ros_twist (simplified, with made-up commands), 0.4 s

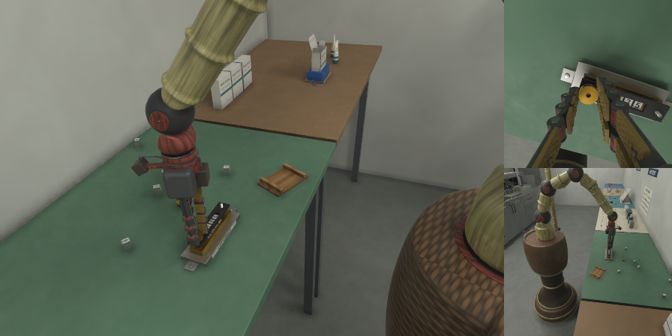R 527 288 70, -1 1 -100, 69 -73 -1, 25. Base. Camera 5 574 618, 62 -54 -57, -69 -72 -7

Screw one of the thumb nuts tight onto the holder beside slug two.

twist: {linear: {x: 0.000, y: 0.000, z: 0.000}, angular: {x: 0.00, y: 0.00, z: 0.00}}
gripper: {position: 0.037}
cmd_vel: {linear: {x: 0.000, y: 0.000}, angular: {z: 0.000}}
